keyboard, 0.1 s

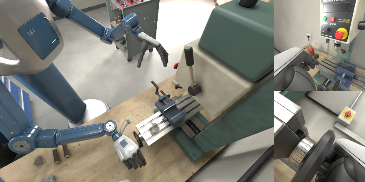R 8 818 64, 51 65 -56, 44 -76 -48, 0, tips 30 62 114, 24 72 173, 9 62 105, -14 57 94, -31 55 84. L 76 549 582, 3 81 -58, -100 7 6, 136, tips 21 16 175, 30 -149 177, 6 -149 178, -18 -150 173, -40 -147 146. Camera 921, -3 82 57, 100 3 0

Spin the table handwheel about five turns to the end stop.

R> a5 r10 w8 L> s1
